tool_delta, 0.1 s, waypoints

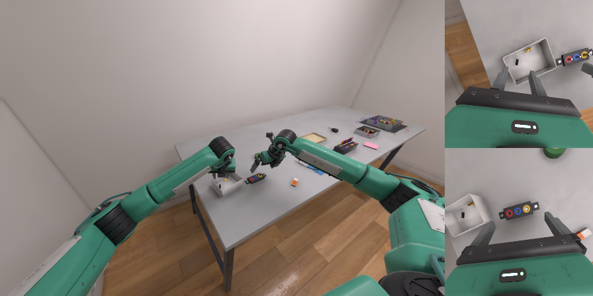R 201 486 567, -21 93 30, 92 9 38, 110. L -7 474 499, -2 93 37, 100 0 5, 46. Camera 578, 0 54 84, 100 0 0

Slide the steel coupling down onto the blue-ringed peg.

R494520500486496507500 L500501501500500500500
